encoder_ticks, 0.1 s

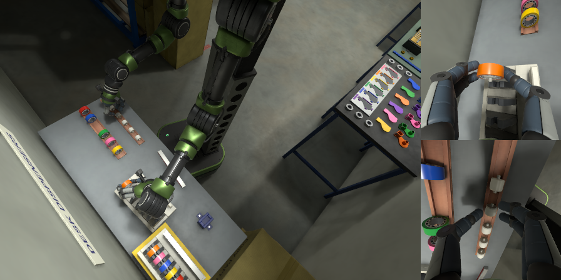R joints -24 -5 89 11 -46 162, 454 -39 900, 0 -1 -100, -80 -60 0, 26, tips 0 -22 145, 12 21 146, -12 22 147. L joints 39 11 71 28 -111 -37, 498 357 950, 57 -52 -64, -82 -36 -44, 40, tips 0 29 145, 12 -28 146, -12 -28 147. Torso joints 828. Base. Camera 437 651 1916, -32 -34 -89, -90 40 17
1775,1994,3066,2172,1527,3896,26,0,-22,145,12,21,146,-12,22,147,2488,2177,2852,2364,789,1623,40,0,29,145,12,-28,146,-12,-28,147,828,0,0,2048

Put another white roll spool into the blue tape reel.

1783,1997,3045,2188,1543,3879,27,0,-22,145,12,21,146,-12,21,147,2489,2184,2831,2359,789,1602,25,0,14,141,12,-16,144,-12,-15,144,828,0,0,2048
